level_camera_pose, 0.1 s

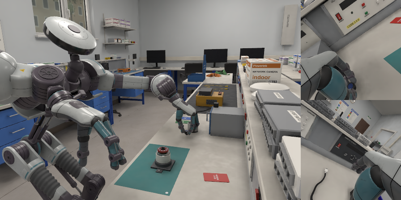R -134 265 507, 21 95 -24, 77 -31 -56, 119, tips 21 -14 152, 30 130 154, 6 130 154. L 179 420 1105, 0 100 0, -93 0 36, 14, tips 21 -40 153, 34 -74 155, 9 -75 154. Base. Camera 458, -1 22 97, 100 2 0
R467566377521595476577469444119t500500500i500500500m500500500 L545605526500600500407500536014t500500500i500500500m500500500 B500500500

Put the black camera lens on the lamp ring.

L544597525502600499406502534000t502491498i499505498m500504499
